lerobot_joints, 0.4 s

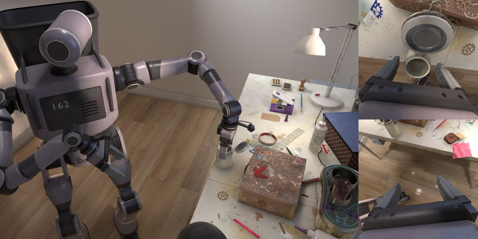R joints 58 10 -60 112 -123 81 10, 378 94 192, 17 63 -76, 96 -27 0, 94. L joints -42 98 25 87 -82 73 42, 369 560 93, -1 -2 -100, 67 -74 1, 94. Torso joints 341. Camera 1210 -53 995, -73 34 -59, 42 91 0
{"right_j1.pos": 57.7, "right_j2.pos": 10.0, "right_j3.pos": -60.1, "right_j4.pos": 111.5, "right_j5.pos": -122.6, "right_j6.pos": 80.8, "right_j7.pos": 10.2, "right_grip.pos": 100, "left_j1.pos": -42.3, "left_j2.pos": 97.8, "left_j3.pos": 24.8, "left_j4.pos": 86.9, "left_j5.pos": -81.8, "left_j6.pos": 73.4, "left_j7.pos": 42.1, "left_grip.pos": 100, "t1.pos": 340.6}

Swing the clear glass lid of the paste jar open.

{"right_j1.pos": 57.7, "right_j2.pos": 10.0, "right_j3.pos": -60.1, "right_j4.pos": 111.5, "right_j5.pos": -122.6, "right_j6.pos": 80.8, "right_j7.pos": 10.3, "right_grip.pos": 100, "left_j1.pos": -30.5, "left_j2.pos": 80.8, "left_j3.pos": 37.2, "left_j4.pos": 103.6, "left_j5.pos": -103.1, "left_j6.pos": 92.0, "left_j7.pos": 49.6, "left_grip.pos": 100, "t1.pos": 340.4}
